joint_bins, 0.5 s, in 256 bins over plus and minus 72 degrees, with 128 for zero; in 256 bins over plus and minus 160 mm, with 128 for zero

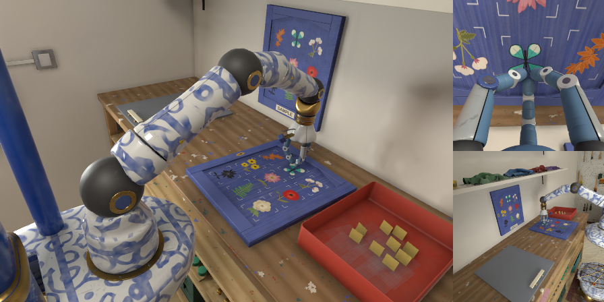R joints -1 54 7 62 -6 63 -50, 661 55 46, 1 1 -100, 53 85 2, 7, tips 0 -12 147, 10 6 146, -10 5 147. Torso joints 494. Base. Camera -29 -462 593, 51 68 -53, 81 -59 3

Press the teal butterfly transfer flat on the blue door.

129 125 128 136 128 123 129 14 128 128 128 128 128 128 128 128 128 128 128 128 128
